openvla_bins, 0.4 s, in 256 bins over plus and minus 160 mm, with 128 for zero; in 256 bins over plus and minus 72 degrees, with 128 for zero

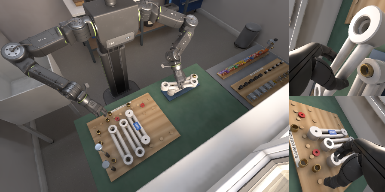R -256 93 802, -2 54 84, 92 35 -20, 54, tips 13 6 105, 20 72 106, 5 72 106, -8 34 55, -18 33 50. L 231 -77 920, 31 46 83, -21 -82 53, 46, tips 13 -11 105, 20 -68 105, 5 -70 105, -9 -35 47, -18 -35 43. Base. Camera 1642, 2 -54 -84

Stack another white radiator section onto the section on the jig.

128 128 128 128 128 128 172 128 128 128 128 128 128 128 128 128 128 128 128 128 128 128 157 96 148 129 115 108 99 128 128 128 128 128 128 128 128 128 128 128 128 128 128 128 128 128 128
